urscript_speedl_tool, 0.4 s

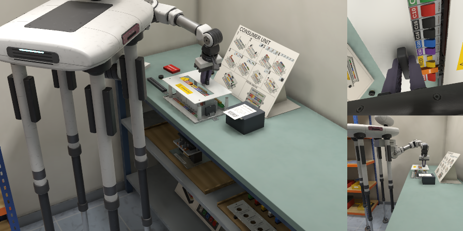R 113 962 1981, -12 97 22, -87 0 -50, 13. Base. Camera 1077, -1 50 87, 100 3 0

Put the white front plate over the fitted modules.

speedl(in_tool([0.003, -0.001, 0.012, 0.00, 0.00, 0.00]), a=5)
rq_move(239)
set_base([0.000, 0.000, 0.000])
